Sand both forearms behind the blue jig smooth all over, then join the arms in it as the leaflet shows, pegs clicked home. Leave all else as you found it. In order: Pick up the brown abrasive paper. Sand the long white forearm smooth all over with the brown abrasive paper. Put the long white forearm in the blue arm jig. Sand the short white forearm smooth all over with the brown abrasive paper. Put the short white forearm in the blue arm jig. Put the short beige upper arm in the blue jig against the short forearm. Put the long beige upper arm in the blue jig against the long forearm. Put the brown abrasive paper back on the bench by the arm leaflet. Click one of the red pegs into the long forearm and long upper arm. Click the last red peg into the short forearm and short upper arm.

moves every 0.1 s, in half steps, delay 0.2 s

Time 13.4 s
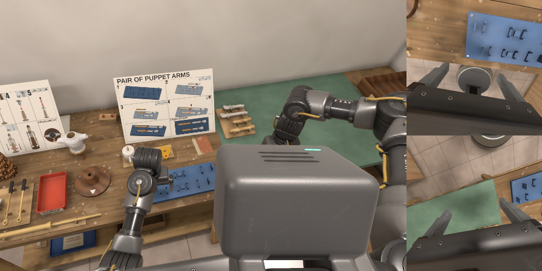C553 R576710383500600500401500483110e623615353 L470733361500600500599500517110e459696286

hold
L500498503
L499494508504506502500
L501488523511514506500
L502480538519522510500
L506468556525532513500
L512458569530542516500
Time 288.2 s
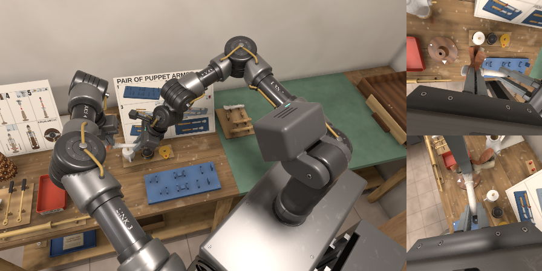C553 R452708392441581497490496599014e538635431 L432702389512599508599487509002e439627323

L500502484
L501500486
L498500515
L495502515
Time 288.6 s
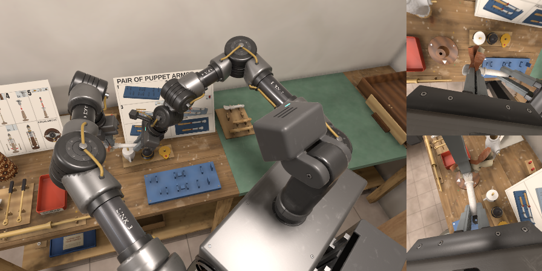C553 R452708393442581498490496599014e538635431 L432702389512599508599487508002e439627323

L501506486
L501502486
L493500514
L492498512
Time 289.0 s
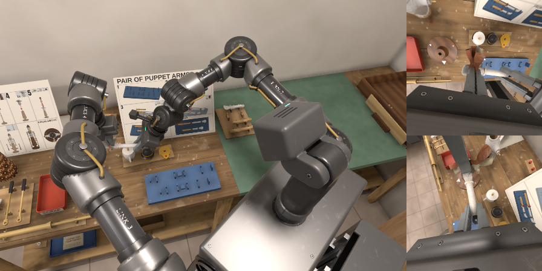C553 R452709392442581498490496599014e538635431 L432703389513599508599486509002e439628324

L501502486
L502502485
L495500512
L495500512
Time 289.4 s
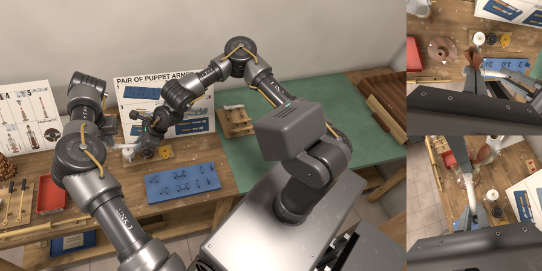C553 R452709392441581498490496599014e538635431 L432703389513599508599486509002e439628324

L501502486
hold
L496500493
L495500510
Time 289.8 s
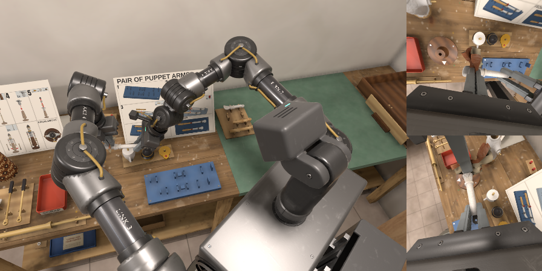C553 R452709392441581498490496599014e538635431 L432703389513599508599486509002e438629323

hold
hold
hold
hold
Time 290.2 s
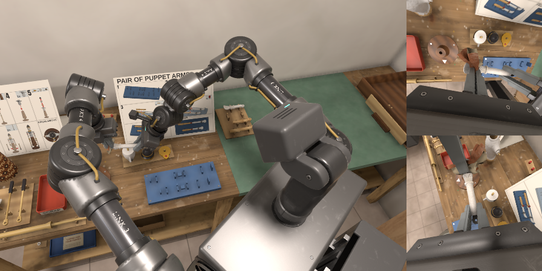C553 R452709393442581499491495599014e538635431 L431703390513599508599486509002e441629326

L499498498
L497496500
L494494502500502500500
L491492502e506488500
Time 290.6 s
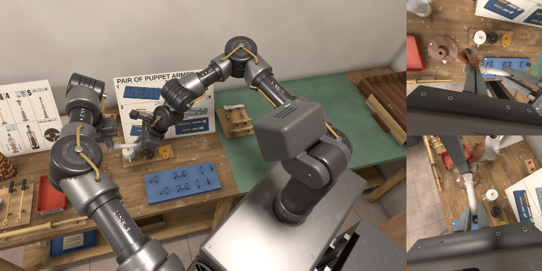C553 R451708392442581499491495599014e538635431 L431703389513599508599486509002e441629326

L489492499
L487492498
L486492499
L483492499
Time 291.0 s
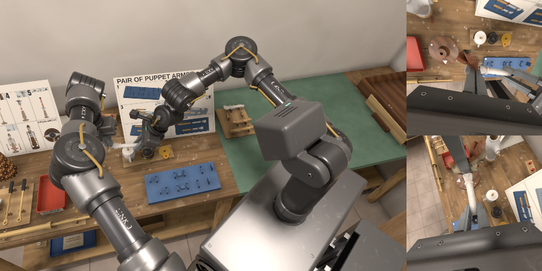C553 R451708392441581498490495599014e539635431 L430702389514599508599486508002e442627326

L483492499e502486496
L483494499
L483492499
R503500500500500500500 L499500498501498502500
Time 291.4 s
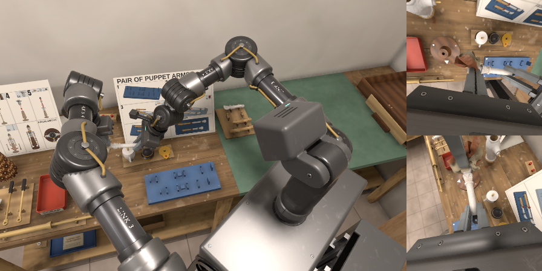C553 R451708392441580498490495599014e538635431 L428701389515599507599485507002e443626327

L500500500500498503500
hold
hold
hold
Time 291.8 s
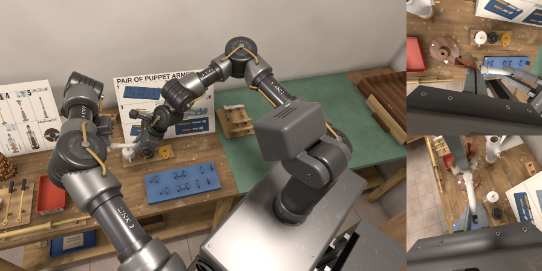C553 R450708392440580498491496599014e539635431 L428701389515599507599485507002e443626327

hold
L496498498501498504500
L493498495502498506500
L489496494502496506500
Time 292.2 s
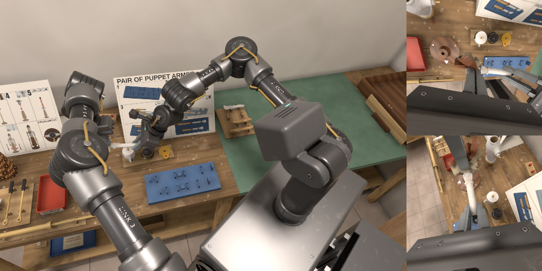C553 R450708392440580498490496599014e539635431 L428701389514599507599485508002e443626327

L486496496
L483496502e508494506
L483498505e511490506
L483496499e504492502
